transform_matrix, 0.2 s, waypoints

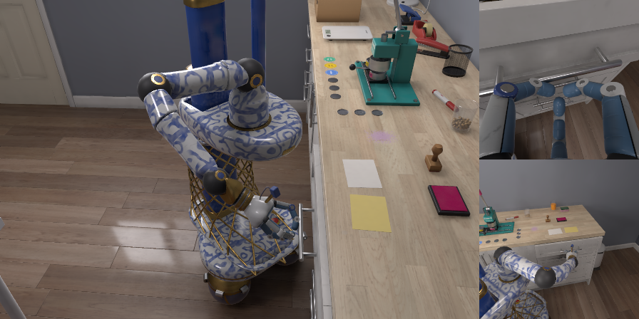R 513 -222 20, 75 44 -50, 22 -87 -44, 14, tips 0 -15 133, 13 8 132, -12 7 132. Camera 1035 -788 837, -64 49 -59, 62 78 -4
matrix: 0.627 0.221 0.747 0.513 -0.216 -0.872 0.439 -0.222 0.749 -0.436 -0.499 0.020; gripper: 0.014; thumb: 0.000 -0.015 0.133; index: 0.013 0.008 0.132; middle: -0.012 0.007 0.132

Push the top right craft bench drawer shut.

matrix: 0.625 0.217 0.750 0.536 -0.216 -0.875 0.433 -0.198 0.750 -0.433 -0.500 0.019; gripper: 0.015; thumb: 0.000 -0.017 0.134; middle: -0.013 0.007 0.132
